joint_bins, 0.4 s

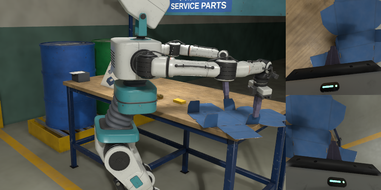R joints 88 22 -92 54 96 -78 31, 632 -152 68, 9 17 -98, 1 -99 -17, 0. L joints 91 22 -97 54 100 -76 30, 632 154 69, 8 -17 -98, -2 -99 17, 0. Torso joints 322. Base. Camera -214 -1389 542, 20 94 -26, 98 -21 1

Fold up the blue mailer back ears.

118 108 131 117 125 138 135 0 120 109 124 120 131 142 135 1 127 128 128 128
